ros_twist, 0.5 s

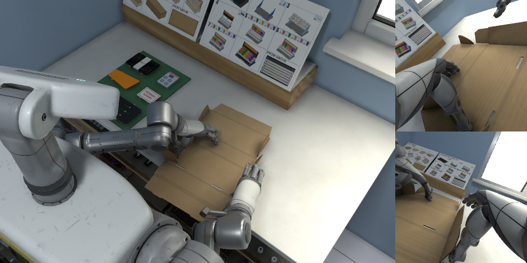R 502 -129 834, 46 31 -83, 87 -1 48, 104, tips 8 -20 128, 25 123 129, 7 124 129, -11 124 125. L 575 74 792, -3 -6 -100, -89 46 0, 104, tips 7 21 127, 25 -123 128, 6 -124 129, -12 -124 125. Base. Camera -95 -352 1854, 54 34 -77, 55 -84 1

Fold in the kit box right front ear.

right_twist: {linear: {x: 0.052, y: 0.111, z: -0.001}, angular: {x: -0.07, y: -0.01, z: -0.01}}
right_gripper: {position: 0.104}
right_thumb: {thumb_x: 0.000, thumb_y: -0.001, thumb_z: -0.002}
right_index: {index_x: 0.000, index_y: 0.000, index_z: 0.000}
right_middle: {middle_x: 0.000, middle_y: 0.000, middle_z: 0.000}
right_ring: {ring_x: 0.000, ring_y: 0.000, ring_z: 0.000}
left_twist: {linear: {x: -0.001, y: 0.001, z: -0.002}, angular: {x: 0.01, y: 0.00, z: 0.00}}
left_gripper: {position: 0.104}
left_thumb: {thumb_x: 0.000, thumb_y: -0.012, thumb_z: 0.005}
left_index: {index_x: -0.002, index_y: 0.007, index_z: 0.002}
left_middle: {middle_x: 0.002, middle_y: 0.003, middle_z: 0.001}
left_ring: {ring_x: 0.000, ring_y: 0.000, ring_z: 0.000}
cmd_vel: {linear: {x: 0.000, y: 0.000}, angular: {z: 0.000}}
